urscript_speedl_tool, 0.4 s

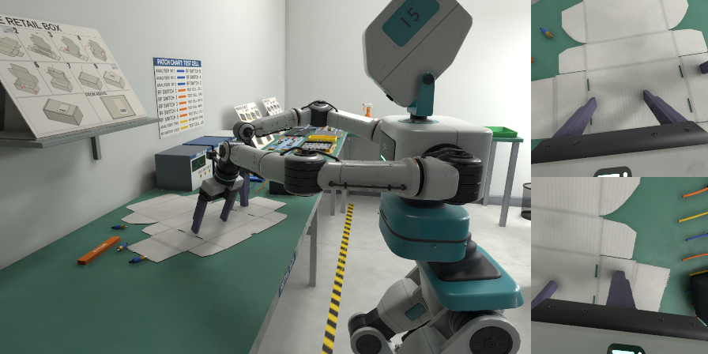R -80 446 1283, -2 100 0, 63 1 78, 0. L -175 442 1090, -33 91 26, 63 0 78, 110. Base. Camera 461, 0 26 96, 100 1 0

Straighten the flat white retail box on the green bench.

speedl(in_tool([-0.049, 0.025, -0.001, 0.00, 0.00, -0.11]), a=5) # right
rq_move(255) # right
speedl(in_tool([-0.066, 0.031, -0.028, 0.05, -0.19, -0.11]), a=5) # left
rq_move(36) # left
set_base([0.001, 0.000, 0.000])
